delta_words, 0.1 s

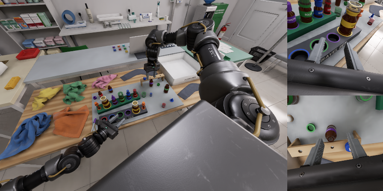R 59 508 605, -1 100 -2, -91 -2 -42, 51. L -149 559 266, 49 31 81, 85 1 -52, 43. Base. Head -36 51. Camera 636, 0 78 63, 100 0 0

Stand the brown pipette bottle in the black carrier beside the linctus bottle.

R right 5 down 17 away 16 tipaway 1 cw 5 tipright 1 L right 0 B500500500
